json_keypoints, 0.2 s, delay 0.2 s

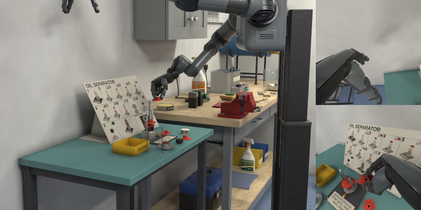R 509 -134 184, 5 60 -80, 97 -23 -11, 5, tips 16 31 123, 25 59 125, 6 45 63, -14 42 56. L 797 215 581, 0 2 -100, -100 -1 0, 96, tips 17 13 122, 29 -106 123, 6 -107 125, -18 -107 121. Base. Camera 445 1898 502, 3 -98 -17, -100 -3 0
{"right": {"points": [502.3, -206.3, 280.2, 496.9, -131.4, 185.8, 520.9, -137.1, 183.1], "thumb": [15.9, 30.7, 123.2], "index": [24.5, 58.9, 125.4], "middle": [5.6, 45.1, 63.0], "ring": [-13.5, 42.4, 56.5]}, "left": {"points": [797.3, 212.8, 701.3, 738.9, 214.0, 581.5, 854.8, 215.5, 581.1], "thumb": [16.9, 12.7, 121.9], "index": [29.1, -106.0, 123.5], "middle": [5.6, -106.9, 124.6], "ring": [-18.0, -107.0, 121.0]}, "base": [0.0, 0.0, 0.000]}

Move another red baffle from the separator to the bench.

{"right": {"points": [467.9, -252.8, 202.9, 482.8, -179.9, 108.3, 500.4, -189.1, 106.1], "thumb": [20.1, 44.8, 119.1], "index": [22.8, 43.2, 119.6], "middle": [5.6, 45.2, 62.9], "ring": [-13.4, 42.4, 56.4]}, "left": {"points": [798.4, 214.0, 700.5, 739.8, 215.2, 580.8, 855.8, 216.5, 580.3]}}
